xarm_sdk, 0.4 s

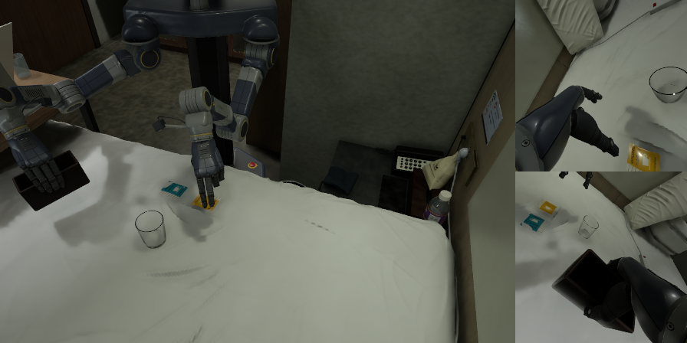R 563 -401 795, 0 0 -100, 71 71 0, 71, tips 21 5 124, 20 92 125, 4 90 126, -13 89 122, -28 95 107. L 621 34 795, -1 0 -100, -97 -23 1, 96, tips 15 9 124, 24 -103 125, 6 -103 125, -10 -40 66, -21 -39 60. Base. Camera 1294 149 1481, -73 3 -68, 3 100 1
right.set_servo_cartesian([563.4, -401.1, 794.7, -179.8, -0.1, 134.9])
right.set_gripper_position(632)
right.move_thumb(20.8, 4.8, 124.4)
right.move_index(20.0, 91.9, 125.0)
right.move_middle(3.7, 90.4, 125.5)
right.move_ring(-12.6, 89.4, 121.7)
right.move_little(-27.9, 95.2, 106.9)
left.set_servo_cartesian([621.1, 33.8, 795.3, 179.7, 0.4, -76.5])
left.set_gripper_position(850)
left.move_thumb(15.0, 9.5, 123.8)
left.move_index(23.6, -102.9, 125.3)
left.move_middle(6.0, -103.4, 125.3)
left.move_ring(-9.8, -39.9, 66.0)
left.move_little(-21.5, -38.8, 59.8)
base.move(0.0, 0.0, 0.0)

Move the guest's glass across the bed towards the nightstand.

right.set_servo_cartesian([563.3, -401.0, 795.5, -179.8, -0.1, 134.9])
right.set_gripper_position(501)
right.move_thumb(19.8, 45.8, 117.4)
right.move_index(20.7, 70.8, 125.1)
right.move_middle(4.3, 75.3, 123.5)
right.move_ring(-12.1, 84.8, 121.7)
right.move_little(-27.6, 94.9, 107.5)
left.set_servo_cartesian([653.0, -62.0, 789.7, 180.2, 0.4, -83.0])
left.move_thumb(15.2, 10.0, 124.4)
left.move_index(23.6, -103.2, 125.4)
left.move_middle(6.0, -103.8, 125.2)
left.move_little(-21.3, -38.8, 59.9)
